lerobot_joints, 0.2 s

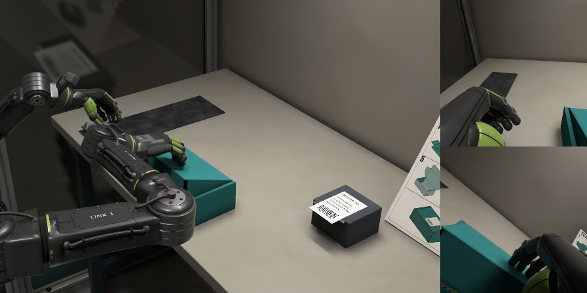R joints 86 20 -86 112 26 -94 87, 535 -4 121, 42 -1 -91, 91 0 42, 50, tips 15 15 124, 21 79 125, 4 80 125, -13 76 122, -27 76 109. L joints 40 44 -20 127 34 -89 78, 519 219 151, 41 -43 -81, -86 -49 -17, 31, tips 15 -24 124, 21 -70 126, 4 -70 126, -12 -71 122, -28 -72 110. Torso joints 296. Base. Camera -189 -1136 960, 53 68 -50, 79 -62 1
{"right_j1.pos": 86.3, "right_j2.pos": 20.3, "right_j3.pos": -85.8, "right_j4.pos": 111.9, "right_j5.pos": 26.0, "right_j6.pos": -93.6, "right_j7.pos": 86.8, "right_grip.pos": 52, "right_thumb_x.pos": 14.6, "right_thumb_y.pos": 14.9, "right_thumb_z.pos": 124.4, "right_index_x.pos": 21.2, "right_index_y.pos": 79.1, "right_index_z.pos": 125.4, "right_middle_x.pos": 4.0, "right_middle_y.pos": 79.9, "right_middle_z.pos": 125.3, "right_ring_x.pos": -12.6, "right_ring_y.pos": 75.9, "right_ring_z.pos": 122.0, "right_little_x.pos": -27.2, "right_little_y.pos": 75.9, "right_little_z.pos": 109.3, "left_j1.pos": 40.4, "left_j2.pos": 43.9, "left_j3.pos": -19.9, "left_j4.pos": 127.2, "left_j5.pos": 34.0, "left_j6.pos": -89.2, "left_j7.pos": 78.4, "left_grip.pos": 32, "left_thumb_x.pos": 14.9, "left_thumb_y.pos": -23.9, "left_thumb_z.pos": 124.4, "left_index_x.pos": 21.0, "left_index_y.pos": -69.6, "left_index_z.pos": 125.6, "left_middle_x.pos": 4.0, "left_middle_y.pos": -70.3, "left_middle_z.pos": 125.7, "left_ring_x.pos": -12.1, "left_ring_y.pos": -70.5, "left_ring_z.pos": 121.7, "left_little_x.pos": -27.6, "left_little_y.pos": -72.3, "left_little_z.pos": 109.5, "t1.pos": 296.1, "forward.pos": 0.0, "left.pos": 0.0, "turn_left.pos": 0.0}

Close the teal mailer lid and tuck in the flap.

{"right_j1.pos": 88.1, "right_j2.pos": 19.7, "right_j3.pos": -82.2, "right_j4.pos": 109.0, "right_j5.pos": 35.8, "right_j6.pos": -94.1, "right_j7.pos": 83.3, "right_grip.pos": 66, "right_thumb_x.pos": 14.6, "right_thumb_y.pos": 7.3, "right_thumb_z.pos": 124.4, "right_index_x.pos": 21.3, "right_index_y.pos": 87.4, "right_index_z.pos": 125.5, "right_middle_x.pos": 4.0, "right_middle_y.pos": 86.0, "right_middle_z.pos": 125.3, "right_ring_x.pos": -12.6, "right_ring_y.pos": 87.0, "right_ring_z.pos": 122.0, "right_little_x.pos": -26.2, "right_little_y.pos": 84.7, "right_little_z.pos": 109.3, "left_j1.pos": 41.0, "left_j2.pos": 43.9, "left_j3.pos": -19.8, "left_j4.pos": 127.1, "left_j5.pos": 34.3, "left_j6.pos": -89.7, "left_j7.pos": 78.3, "left_grip.pos": 32, "left_thumb_x.pos": 15.1, "left_thumb_y.pos": -23.3, "left_thumb_z.pos": 124.3, "left_index_x.pos": 21.0, "left_index_y.pos": -69.7, "left_index_z.pos": 125.5, "left_middle_x.pos": 4.0, "left_middle_y.pos": -70.3, "left_middle_z.pos": 125.6, "left_ring_x.pos": -12.1, "left_ring_y.pos": -70.6, "left_ring_z.pos": 121.7, "left_little_x.pos": -27.7, "left_little_y.pos": -72.4, "left_little_z.pos": 109.5, "t1.pos": 292.8, "forward.pos": 0.1, "left.pos": 0.0, "turn_left.pos": 0.0}
